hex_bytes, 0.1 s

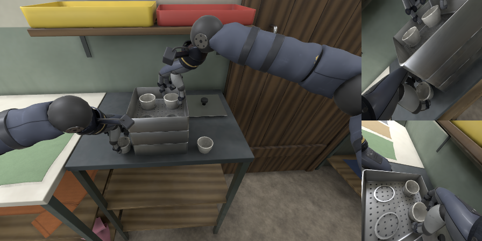R -30 277 450, 0 100 0, -75 0 67, 38, tips 15 10 124, 15 82 125, 6 43 74, -10 40 66, -22 39 59. L -188 387 353, 0 100 0, -12 0 -99, 27, tips 15 -17 124, 15 -74 125, 6 -44 66, -9 -40 59, -21 -40 53. Base. Head 0 40. Camera 421, 0 64 77, 100 0 0

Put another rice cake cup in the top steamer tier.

7FE8027C18008008009BD8008008008008008008008008008008008008008008007FF8007A8800800800DEF8008008007FF7F38008008007F38008008007FB7F27F7800800800800800
